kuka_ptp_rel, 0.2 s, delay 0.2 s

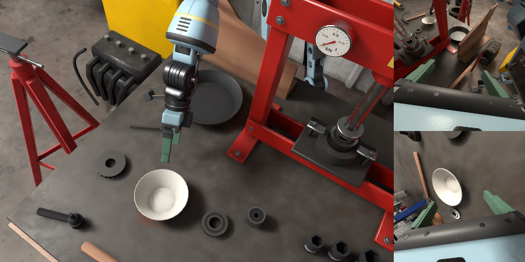R joints -28 139 -14 67 2 18 67, 599 -670 113, 52 -24 -82, -75 32 -57, 110. L joints 94 29 -40 110 -75 80 -28, 436 21 325, -9 -82 -57, -98 19 -11, 110. Torso joints 423. Camera 1072 -698 947, -52 11 -84, 18 98 1

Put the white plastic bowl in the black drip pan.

R: PTP_REL {A1 0.14, A2 -0.23, A3 0.12, A4 -0.12, A5 -0.02, A6 0.31, A7 -0.14}
